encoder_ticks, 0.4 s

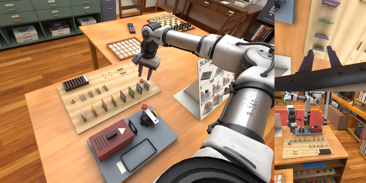R joints 64 100 -101 92 -79 79 72, 759 -173 117, -1 1 -100, 71 70 0, 37. Torso joints 665. Base. Camera 289 61 578, 61 -27 -75, -31 -95 9
2772,3191,899,3098,1147,2947,2866,37,665,0,0,2048

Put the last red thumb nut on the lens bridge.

2680,3145,885,2916,1132,2961,2618,37,665,0,0,2048
